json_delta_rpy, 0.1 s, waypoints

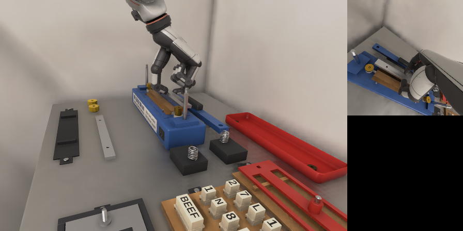R 701 34 73, -15 6 -99, 91 -37 -16, 7, tips 24 44 154, 26 82 156, 9 64 89, -14 60 80, -31 60 72. Base. Camera 270 -430 266, 64 67 -38, 73 -68 5

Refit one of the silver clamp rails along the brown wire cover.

{"arm": {"position": {"x": -0.3, "y": 0.3, "z": -11.3}, "rotation": {"roll": 0.0, "pitch": -0.1, "yaw": 0.0}, "grip": 0.00, "thumb": {"thumb_x": 1.2, "thumb_y": 11.0, "thumb_z": -4.3}, "index": {"index_x": 1.8, "index_y": -11.0, "index_z": -6.0}, "middle": {"middle_x": 0.0, "middle_y": 0.0, "middle_z": -0.1}, "ring": {"ring_x": -0.2, "ring_y": 0.4, "ring_z": -0.1}, "little": {"little_x": 0.5, "little_y": 0.0, "little_z": -0.1}}, "base": {"forward": 0.1, "left": 0.0, "turn_left": 0.0}}
